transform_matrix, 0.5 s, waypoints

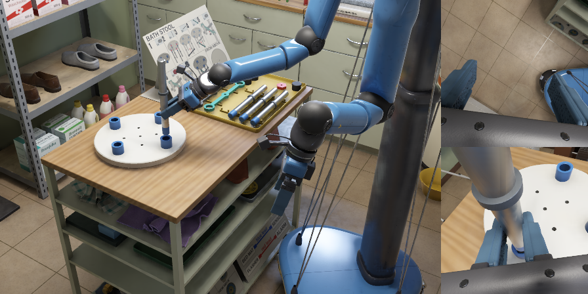R 659 -102 160, 82 -1 -57, -1 -100 0, 24. L 379 450 231, 30 4 -95, -24 -96 -12, 94. Base. Camera 595 1431 1047, -6 -83 -56, -100 8 -1
right matrix: 0.571 -0.008 0.821 0.659 -0.004 -1.000 -0.007 -0.102 0.821 0.001 -0.571 0.160; gripper: 0.024
left matrix: 0.921 -0.245 0.302 0.379 -0.269 -0.962 0.041 0.450 0.281 -0.119 -0.952 0.231; gripper: 0.094
base: 0.000 0.000 0.000

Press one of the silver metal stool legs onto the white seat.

right matrix: 0.575 -0.010 0.818 0.660 -0.006 -1.000 -0.008 -0.102 0.818 0.000 -0.575 0.150; gripper: 0.000
